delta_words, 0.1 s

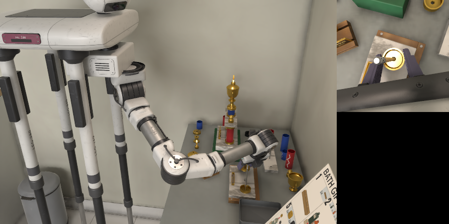R 304 800 1113, -18 85 50, 94 0 33, 41. Base. Camera 856, -1 44 90, 100 3 0

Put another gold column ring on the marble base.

R down 12 tipaway 0 close 5 B500500500
